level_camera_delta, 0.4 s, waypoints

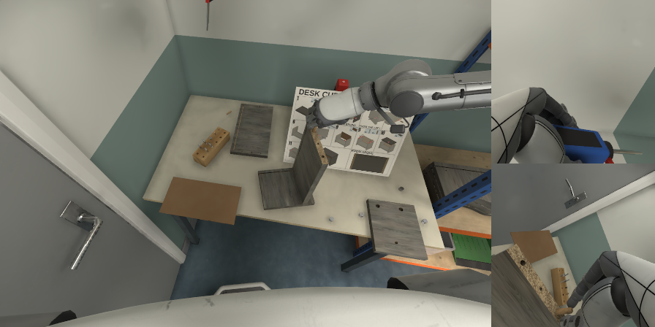R 201 477 449, -12 89 44, -98 -5 -18, 4, tips 16 36 135, 17 65 136, 7 47 76, -11 44 68. L -82 189 677, -62 75 22, -13 18 -98, 35, tips 14 -24 133, 24 -75 136, 6 -75 136, -12 -71 131. Base. Head -5 56. Camera 1585, 0 83 56, 100 0 0

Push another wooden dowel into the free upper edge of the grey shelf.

R500494499500500500499t500500499i500499499m500500503r500500502 L500499500500500500485t515440465i498537484m499520492r501508498 B500500500
